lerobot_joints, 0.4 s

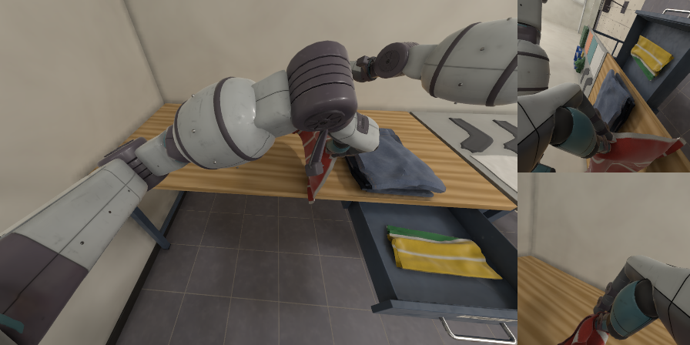R joints -42 133 69 84 106 -21 20, 951 -172 1068, 21 45 -87, 90 25 35, 0, tips 20 44 154, 31 61 154, 6 63 155. L joints 101 19 -61 127 46 -86 -5, 606 -155 1054, 61 6 -79, -9 100 0, 0, tips 19 -52 154, 29 -64 155, 5 -64 155. Torso joints 377. Base. Head 5 45. Camera 235 7 1329, 70 6 -71, 9 -100 0
{"right_j1.pos": -42.1, "right_j2.pos": 133.5, "right_j3.pos": 68.6, "right_j4.pos": 83.7, "right_j5.pos": 105.6, "right_j6.pos": -21.4, "right_j7.pos": 20.0, "right_grip.pos": 0, "right_thumb_x.pos": 19.9, "right_thumb_y.pos": 43.5, "right_thumb_z.pos": 154.1, "right_index_x.pos": 31.4, "right_index_y.pos": 60.5, "right_index_z.pos": 154.3, "right_middle_x.pos": 5.5, "right_middle_y.pos": 63.3, "right_middle_z.pos": 155.5, "left_j1.pos": 101.3, "left_j2.pos": 18.9, "left_j3.pos": -61.4, "left_j4.pos": 126.6, "left_j5.pos": 46.4, "left_j6.pos": -85.7, "left_j7.pos": -4.9, "left_grip.pos": 0, "left_thumb_x.pos": 18.7, "left_thumb_y.pos": -51.9, "left_thumb_z.pos": 153.9, "left_index_x.pos": 29.5, "left_index_y.pos": -64.5, "left_index_z.pos": 155.4, "left_middle_x.pos": 5.1, "left_middle_y.pos": -64.1, "left_middle_z.pos": 155.2, "t1.pos": 376.7, "forward.pos": 0.0, "left.pos": 0.0, "turn_left.pos": 0.0, "pan.pos": 5.0, "tilt.pos": 45.0}

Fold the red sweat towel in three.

{"right_j1.pos": -42.1, "right_j2.pos": 133.6, "right_j3.pos": 68.4, "right_j4.pos": 83.8, "right_j5.pos": 105.3, "right_j6.pos": -21.1, "right_j7.pos": 20.3, "right_grip.pos": 0, "right_thumb_x.pos": 25.0, "right_thumb_y.pos": 77.6, "right_thumb_z.pos": 140.2, "right_index_x.pos": 28.0, "right_index_y.pos": 40.8, "right_index_z.pos": 145.3, "right_middle_x.pos": 6.8, "right_middle_y.pos": 51.4, "right_middle_z.pos": 149.2, "left_j1.pos": 101.1, "left_j2.pos": 19.2, "left_j3.pos": -61.4, "left_j4.pos": 126.7, "left_j5.pos": 46.2, "left_j6.pos": -85.6, "left_j7.pos": -5.0, "left_grip.pos": 0, "left_thumb_x.pos": 24.8, "left_thumb_y.pos": -84.4, "left_thumb_z.pos": 140.3, "left_index_x.pos": 28.6, "left_index_y.pos": -42.7, "left_index_z.pos": 145.8, "left_middle_x.pos": 6.5, "left_middle_y.pos": -53.9, "left_middle_z.pos": 149.7, "t1.pos": 376.7, "forward.pos": 0.0, "left.pos": 0.0, "turn_left.pos": 0.0, "pan.pos": 5.0, "tilt.pos": 45.0}
